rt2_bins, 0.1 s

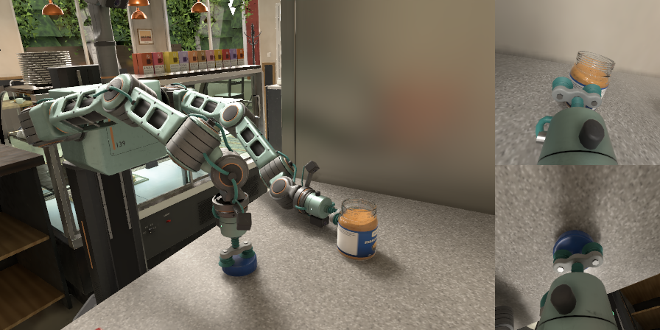R 708 -225 20, 5 0 -100, -39 -92 -2, 0. L 862 -19 59, 96 -27 0, -27 -96 -1, 0. Camera 1076 -688 419, -55 77 -32, 82 57 -5

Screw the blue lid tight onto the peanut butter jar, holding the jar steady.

0 127 128 133 128 128 130 255 125 127 128 128 128 126 255
